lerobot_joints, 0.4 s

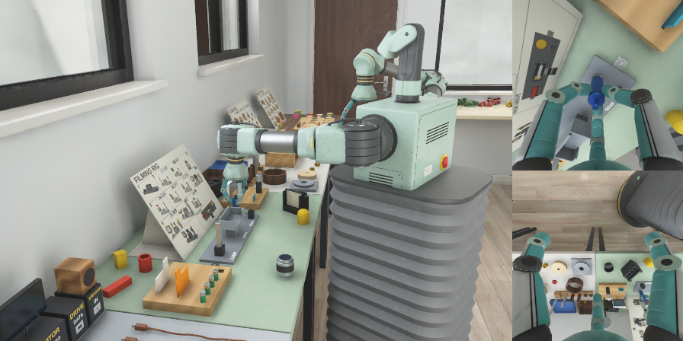R joints 114 71 -87 118 -124 139 87, 367 -370 318, 0 0 -100, 0 100 0, 142, tips 0 -82 147, 71 41 147, -71 41 147. L joints 87 18 -101 68 -118 93 -66, 600 113 75, 1 2 -100, 3 -100 -2, 18, tips 0 15 145, 15 -9 146, -16 -9 146. Torso joints 432. Base. Camera -498 1171 670, 65 -70 -30, -73 -68 -2
{"right_j1.pos": 113.8, "right_j2.pos": 71.3, "right_j3.pos": -86.6, "right_j4.pos": 118.4, "right_j5.pos": -123.6, "right_j6.pos": 138.8, "right_j7.pos": 87.5, "right_grip.pos": 100, "right_thumb_x.pos": 0.0, "right_thumb_y.pos": -81.8, "right_thumb_z.pos": 146.7, "right_index_x.pos": 70.7, "right_index_y.pos": 40.8, "right_index_z.pos": 146.7, "right_middle_x.pos": -70.8, "right_middle_y.pos": 40.7, "right_middle_z.pos": 146.7, "left_j1.pos": 86.7, "left_j2.pos": 17.8, "left_j3.pos": -100.6, "left_j4.pos": 68.1, "left_j5.pos": -118.0, "left_j6.pos": 93.4, "left_j7.pos": -65.8, "left_grip.pos": 13, "left_thumb_x.pos": 0.0, "left_thumb_y.pos": 14.9, "left_thumb_z.pos": 145.1, "left_index_x.pos": 15.1, "left_index_y.pos": -9.2, "left_index_z.pos": 145.6, "left_middle_x.pos": -15.7, "left_middle_y.pos": -9.0, "left_middle_z.pos": 146.4, "t1.pos": 432.2, "forward.pos": 0.0, "left.pos": 0.0, "turn_left.pos": 0.0}

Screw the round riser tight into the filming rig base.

{"right_j1.pos": 114.0, "right_j2.pos": 71.2, "right_j3.pos": -86.7, "right_j4.pos": 118.3, "right_j5.pos": -123.6, "right_j6.pos": 139.0, "right_j7.pos": 87.3, "right_grip.pos": 100, "right_thumb_x.pos": 0.0, "right_thumb_y.pos": -81.8, "right_thumb_z.pos": 146.7, "right_index_x.pos": 70.7, "right_index_y.pos": 40.7, "right_index_z.pos": 146.8, "right_middle_x.pos": -70.7, "right_middle_y.pos": 40.7, "right_middle_z.pos": 146.8, "left_j1.pos": 89.3, "left_j2.pos": 18.3, "left_j3.pos": -105.5, "left_j4.pos": 69.8, "left_j5.pos": -111.8, "left_j6.pos": 88.5, "left_j7.pos": -121.9, "left_grip.pos": 2, "left_thumb_x.pos": 0.0, "left_thumb_y.pos": -7.5, "left_thumb_z.pos": 131.5, "left_index_x.pos": -14.8, "left_index_y.pos": 7.1, "left_index_z.pos": 123.6, "left_middle_x.pos": 17.4, "left_middle_y.pos": 8.3, "left_middle_z.pos": 122.3, "t1.pos": 430.8, "forward.pos": 0.0, "left.pos": -0.1, "turn_left.pos": 0.0}
